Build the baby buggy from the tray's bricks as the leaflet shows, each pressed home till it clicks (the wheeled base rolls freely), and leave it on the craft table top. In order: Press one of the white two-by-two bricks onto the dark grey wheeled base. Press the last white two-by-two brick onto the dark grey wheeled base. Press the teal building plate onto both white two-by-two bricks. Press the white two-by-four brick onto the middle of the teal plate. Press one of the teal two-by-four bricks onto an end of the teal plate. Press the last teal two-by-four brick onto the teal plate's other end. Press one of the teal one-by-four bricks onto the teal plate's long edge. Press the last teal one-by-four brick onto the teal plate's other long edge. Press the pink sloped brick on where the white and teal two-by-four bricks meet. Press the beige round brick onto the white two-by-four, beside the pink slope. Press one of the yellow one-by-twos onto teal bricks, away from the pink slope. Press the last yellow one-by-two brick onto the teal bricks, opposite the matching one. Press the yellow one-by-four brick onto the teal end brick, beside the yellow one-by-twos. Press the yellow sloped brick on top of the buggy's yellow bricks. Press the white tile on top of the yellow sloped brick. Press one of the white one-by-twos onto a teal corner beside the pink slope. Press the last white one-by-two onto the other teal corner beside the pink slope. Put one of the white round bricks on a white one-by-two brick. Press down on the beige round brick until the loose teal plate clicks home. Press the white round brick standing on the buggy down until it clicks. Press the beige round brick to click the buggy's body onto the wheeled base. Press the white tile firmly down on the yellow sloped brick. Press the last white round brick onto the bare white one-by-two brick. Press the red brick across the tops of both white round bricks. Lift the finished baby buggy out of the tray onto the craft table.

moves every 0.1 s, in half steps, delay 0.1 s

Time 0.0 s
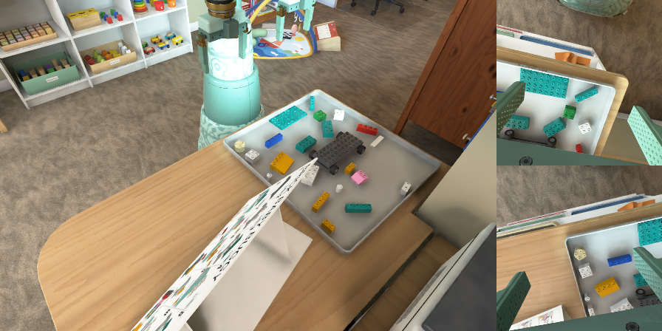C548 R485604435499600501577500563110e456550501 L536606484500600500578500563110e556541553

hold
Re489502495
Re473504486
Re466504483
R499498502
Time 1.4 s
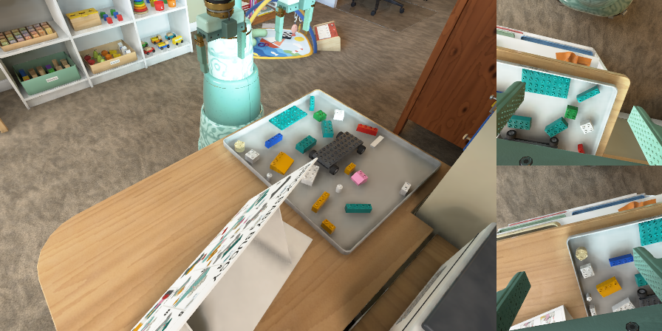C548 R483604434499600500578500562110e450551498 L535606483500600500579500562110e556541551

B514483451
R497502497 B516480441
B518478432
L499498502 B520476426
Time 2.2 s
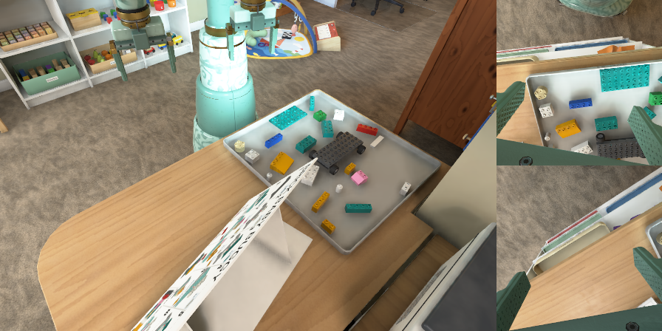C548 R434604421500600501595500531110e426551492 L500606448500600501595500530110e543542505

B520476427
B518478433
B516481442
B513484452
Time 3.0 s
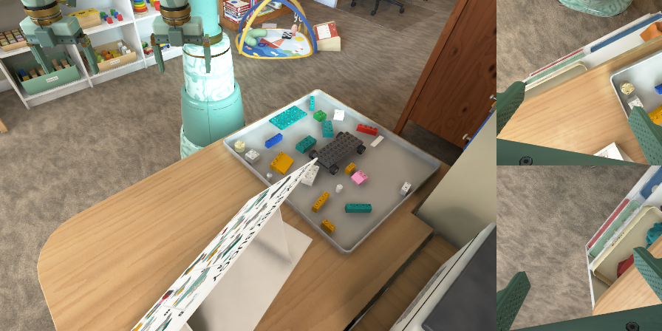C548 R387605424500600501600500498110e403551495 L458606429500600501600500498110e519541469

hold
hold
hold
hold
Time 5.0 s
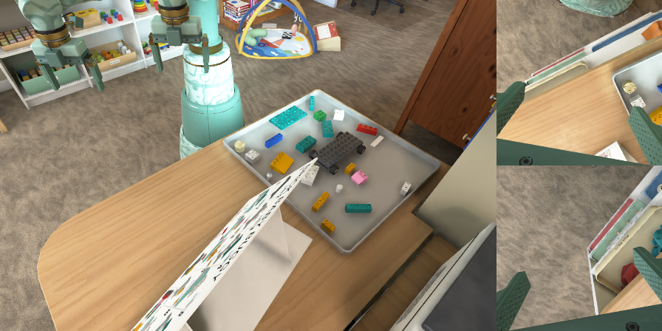C548 R387618425500600501600500498110e403565495 L458605429500600500600500497110e520555467

R500542500e502542501 Le497538492
R502544501e500542500 Le498538490
R502546501e503542499 Le496536490
R500546500e503542499 Le497534488
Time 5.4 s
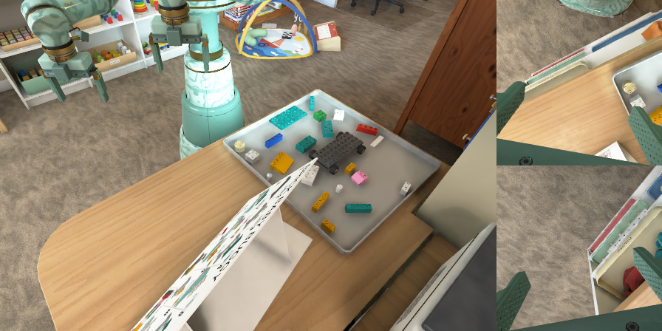C548 R387628425500600501600500498110e403574495 L458606429500600500600500497110e519563466

R500546500e503542499 Le497534486
R500544500e500542500 Le499532482
R499542502e500542500 Le501530477
R499540502e500544500 Le505526472
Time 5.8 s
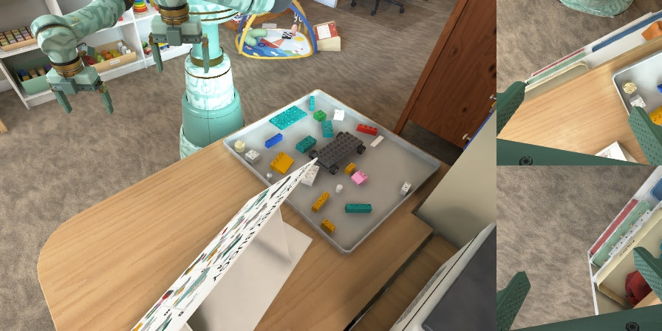C548 R387638425500600501600500498110e404583495 L458605429500600500600500497110e519570463

R500540500e500544500 Le508522465
R500540500e498544499 Le513516460
R500538500e498544499 Le514510456
R500538500e497544501 Le514508456
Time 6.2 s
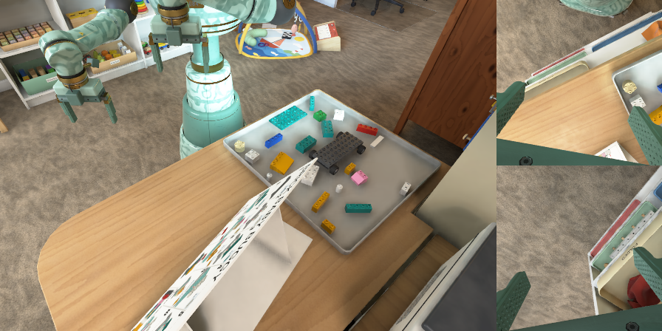C548 R387647425500600501600500498110e404594495 L458606429500600500600500497110e522575454

R500536500e496544500 Le512506455
R500532500e496542500 L500500500e511504459
R502528501e498536499 Le508502466
R500524500e500528500 Le506500474
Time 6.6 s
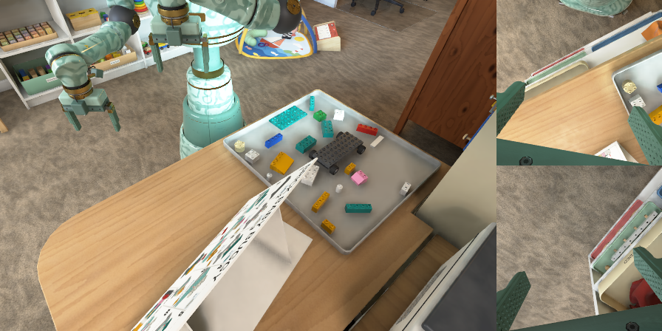C548 R387654425500600501600500498110e403601495 L458606429500600500600500497110e523576447

R499520502e500522500 Le506500481
R499516502e500518500 Le504502484
R500514500e500514500 L499502502
R500510500e500510500
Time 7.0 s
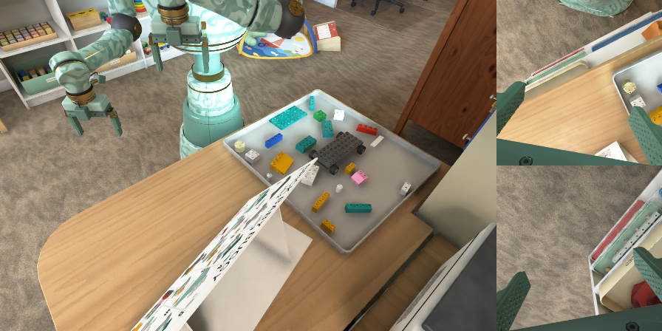C548 R387658425500600501600500498110e403606495 L458605429500600500600500497110e524576442

hold
hold
hold
L513514495500502500460e513506505
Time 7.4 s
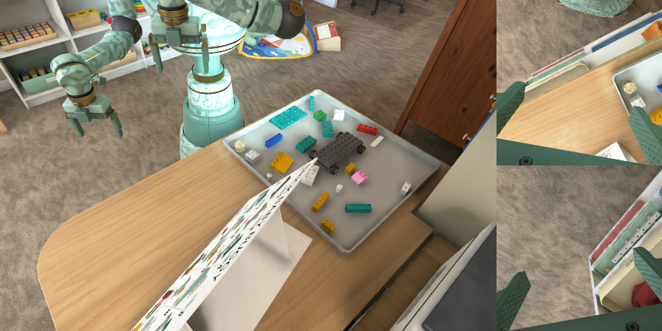C548 R387659425500600501600500498110e403607495 L458606429500600500600500497110e525577441

L527528488500504500460e528514512
L543546479500514500460e542522520
L557560474500524500476e552524526
L568574468500532500500e560526534
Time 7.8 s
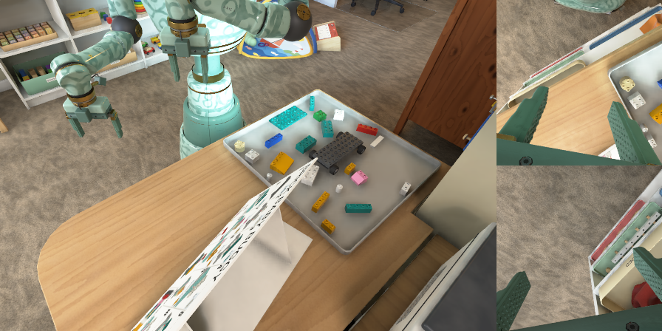C548 R387660425500600501600500498110e403607495 L465613426500600501600500490049e529579443

L572580463500538500500e554536547
L575582462500540500500
L576584463498540499500
L578584464498540499500
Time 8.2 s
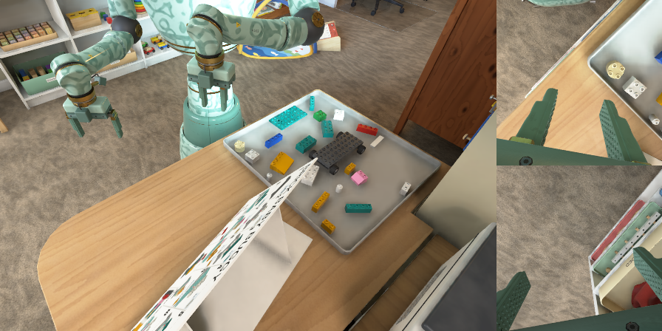C548 R387660425500600501600500498110e403607495 L480630418500600502593500464046e540586452

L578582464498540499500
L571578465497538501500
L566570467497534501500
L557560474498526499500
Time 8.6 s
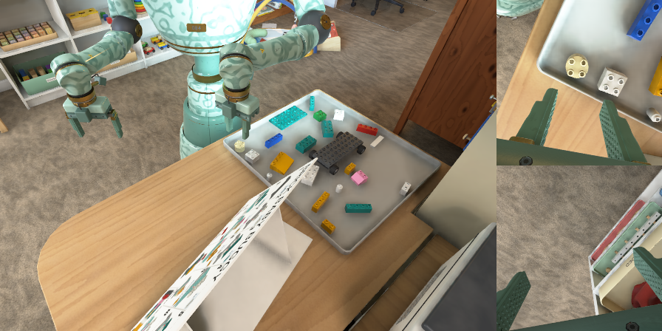C548 R387659425500600501600500498110e403607495 L495647410500600501580501440046e547590460

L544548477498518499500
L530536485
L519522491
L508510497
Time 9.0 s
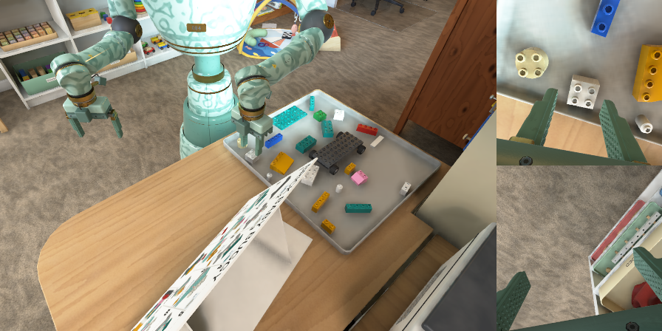C548 R387660425500600501600500498110e403607495 L504656406500600501573500431046e549590461

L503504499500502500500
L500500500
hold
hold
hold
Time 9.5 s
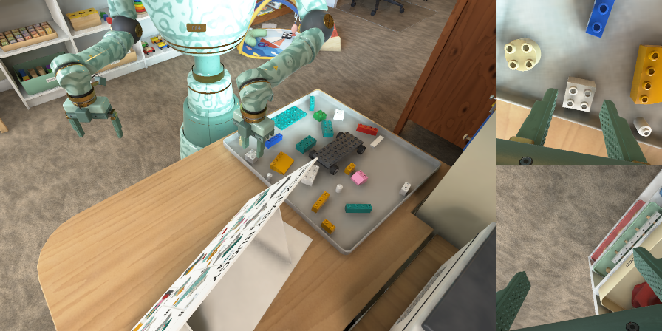C548 R387660425500600501600500498110e403607495 L504657406500600501572500431046e549590461

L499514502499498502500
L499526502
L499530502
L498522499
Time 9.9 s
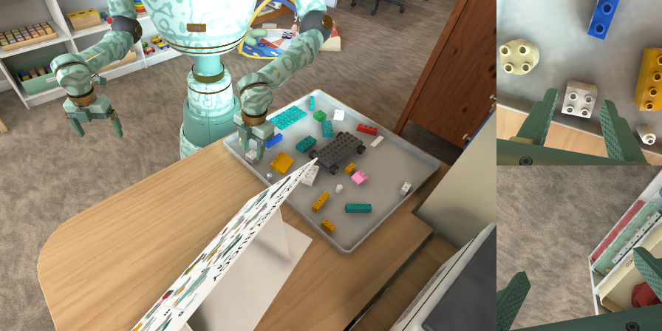C548 R387660425500600501600500498110e403607495 L504661406499600500573501431046e548591462

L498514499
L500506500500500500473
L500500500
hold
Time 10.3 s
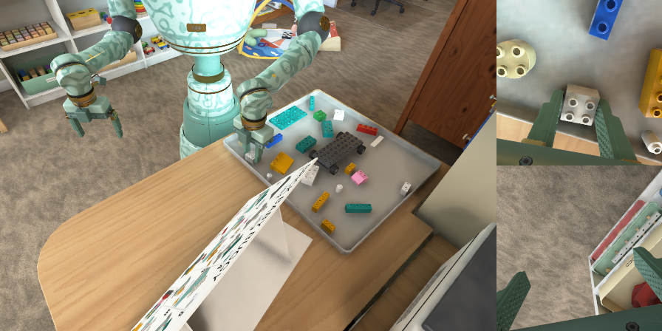C548 R387660425500600501600500498110e403607495 L504664406499600501573501431031e547591462

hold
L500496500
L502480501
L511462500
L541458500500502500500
